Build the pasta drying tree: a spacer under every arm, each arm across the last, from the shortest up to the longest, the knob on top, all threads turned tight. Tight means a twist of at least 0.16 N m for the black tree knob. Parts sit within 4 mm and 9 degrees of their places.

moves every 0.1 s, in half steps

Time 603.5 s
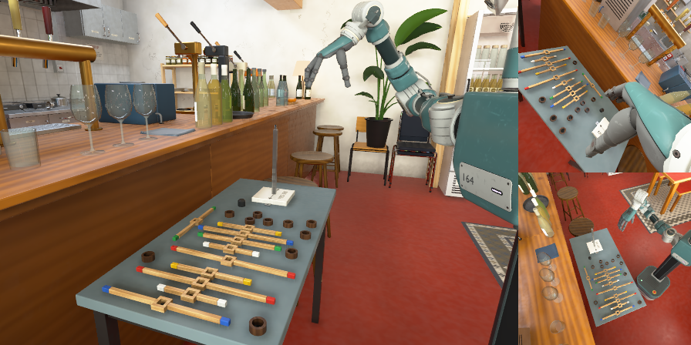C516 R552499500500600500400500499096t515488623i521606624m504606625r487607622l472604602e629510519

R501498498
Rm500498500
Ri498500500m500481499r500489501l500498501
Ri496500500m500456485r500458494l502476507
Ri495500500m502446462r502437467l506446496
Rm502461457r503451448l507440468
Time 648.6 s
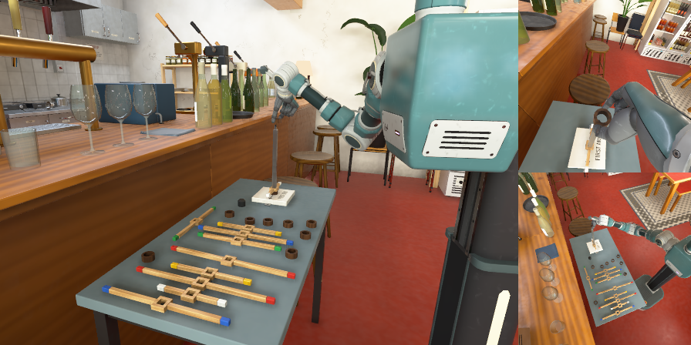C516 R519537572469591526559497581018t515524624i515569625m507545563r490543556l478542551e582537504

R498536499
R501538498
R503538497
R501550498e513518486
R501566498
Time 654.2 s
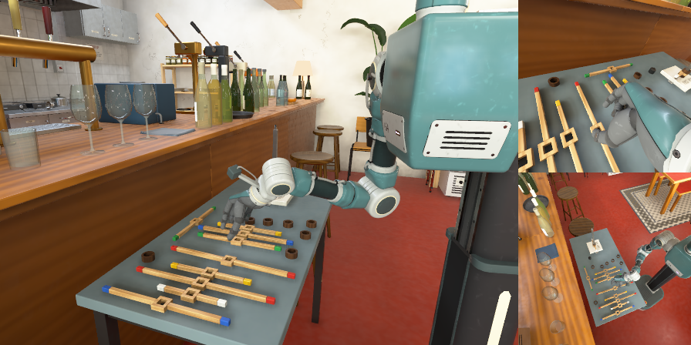C516 R477596442462592487461497592030t515516624i515578625m506543574r490540566l478539559e580575457

R454524380500462500500e457510470
R457530389501466502500e457508470
R461536403499472502500e461506471
R470538429498480501500e471506477
R481532460e481502484
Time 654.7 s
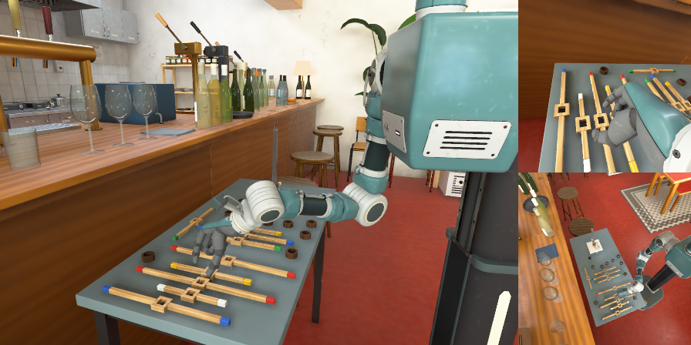C516 R466604416467591477438497578030t515516624i515578625m506543574r490540566l478539559e569577449

R491522482500496500500e492500492
R496508493
hold
hold
R502500499
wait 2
R504502499
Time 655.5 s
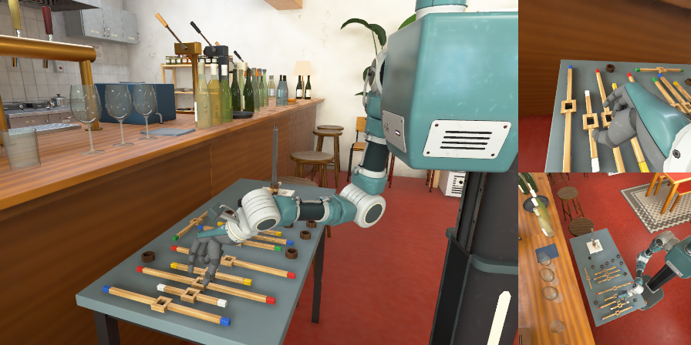C516 R464608413468592476436497577030t515516624i515578625m506543574r490540566l478539559e568577447

hold
hold
hold
R494508493
R488518487
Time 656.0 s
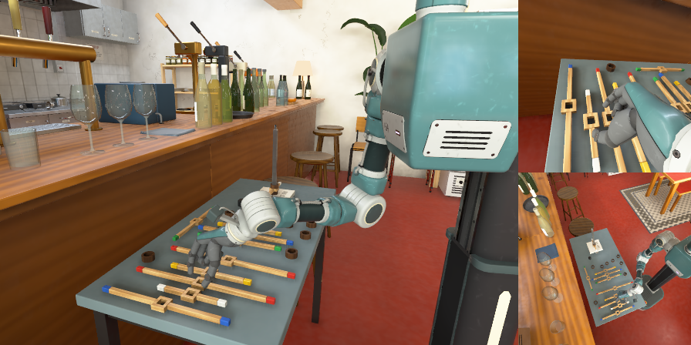C516 R464609412468592476436497577030t515516624i515578625m506543574r490540566l478539559e568577447

R483528482e478498502
R483536482500498500500t500503500i500497500e471494514
R489536489t500505500i500495500e480496512
R498528492t500505500e495500504
R501514498t500504500i500495500
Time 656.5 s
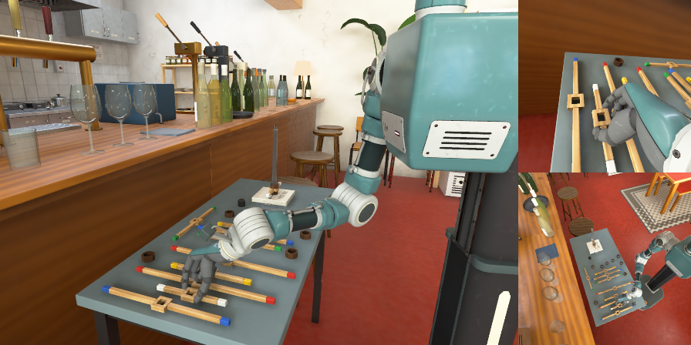C516 R460617409468592476435497576024t515520624i516574625m506543574r490540566l478539559e563577448

Rt500504500i500495500
Rt500502500i500497500
R501504498500500500500t500509498i501492498m501500498r500500498l501501498
Rt500515497i501486497m501500497r500500497
Rt500516497i501486497m500500497r500500497l501500497
R502500499t500517497i501485497m500500497r500500497l500500498
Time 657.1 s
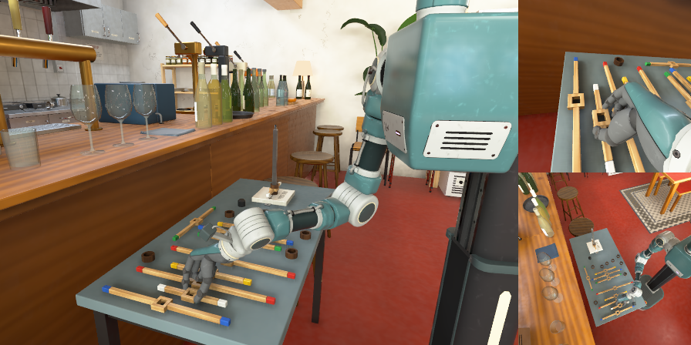C516 R460617409468591475435498576021t516521624i515571625m506543571r490540563l479539557e563577448

R500490500m500500497r500500497l500500498
R501472502i502484497m500500497r500500497l500500498
R504446507t500511498i501488498m500500497r500500497l501501498
R510426522t500507499i501492499m500500497l500501498
R520418549m500500497r500501498l500501498
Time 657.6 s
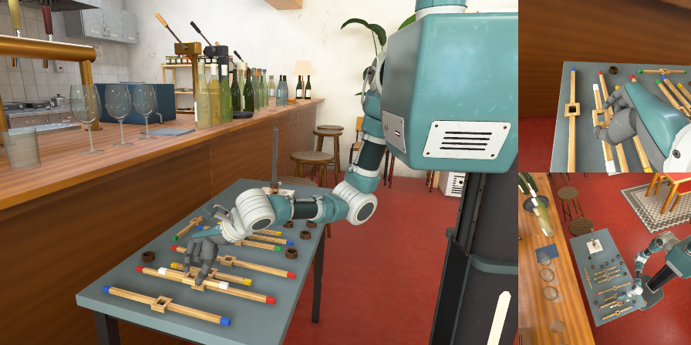C516 R462605413468591475435498576021t515521624i515572626m506544566r490540559l479541553e563577450

R526420574m500501498e518482564
R532426593t500509498i501490498l500501498e526476580
R534430601t500511498i501489498m500501499r499501499e532470585
R539436603t501513497i502487497e538464587
R539436605t501514497i502486497r500501499e543456588
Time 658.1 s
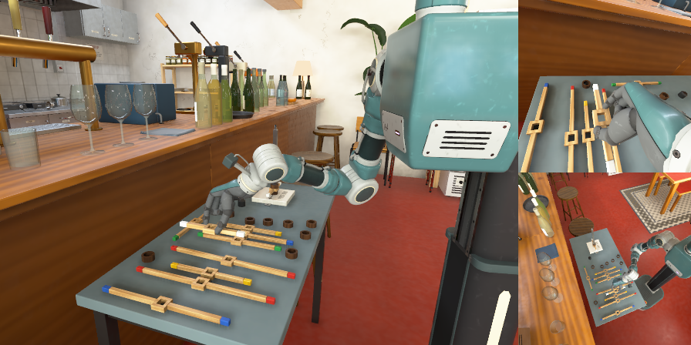C516 R471586439468591475435498576022t515521624i515572626m506545564r490542557l478542551e571570470

R537438606t501509498i501491498m500500499r500501499e547448587
R537440606t501507499i501493499e551438586
R538442608m500500501
R538442608l500500501
R538442608t500508499r500500501
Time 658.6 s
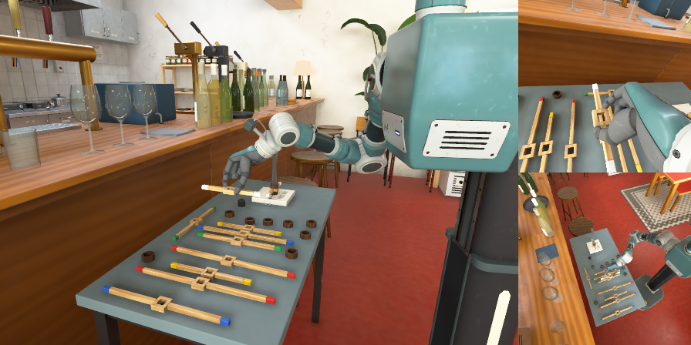C516 R481571469468591475435498576022t515521624i516572626m506545564r490542556l478542552e585553491

R538442608
R538442608
R537442610
R537442610t501509498i500490498
R539444612t501511498i501489497m500500499r500501499l501500499
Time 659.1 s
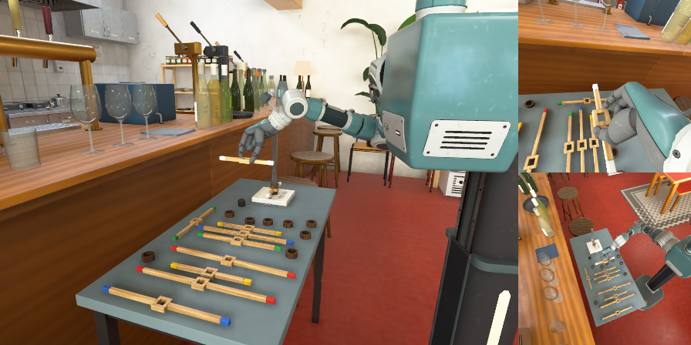C516 R491556498468591474435499576022t515521624i515572626m506545564r490542557l478542552e602537499

R539446612t501513498i501487497
R540446614t501511498i501489498l500500499
R538448614t501513498i501488498m500500499r500500499
R537450612502500501500t501514497i502486497e504484507
R539454612t501516496i502485496e499478513
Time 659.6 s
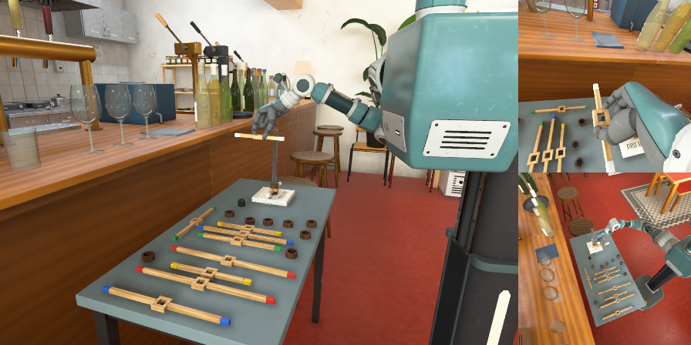C516 R502542529467591474435499576021t515522624i515572625m506545563r490543556l478542551e606534499

R542456613t501516496i502484496
R540458615
R541460617
R541468617
R542476615
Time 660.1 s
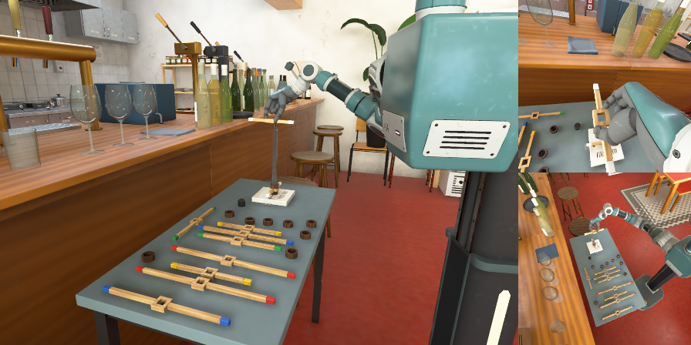C516 R514533560467591473435499576021t515522624i515571625m506545563r490543556l478542551e602527504

R537486606e476456525
R533496590
R524504564
R514506538502502499500
R506504515
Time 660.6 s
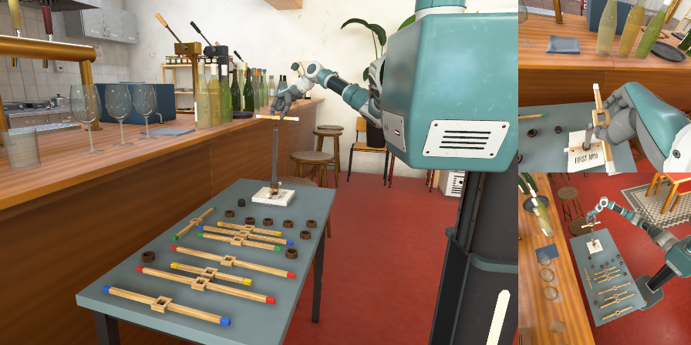C516 R521533578467590473435499576021t515522624i515571625m506545563r490543556l478542551e596519509

Rt501511498i502489498
Rt500507499i501493499
Rm500500501
Rr500500501l501500501
hold
R501498496
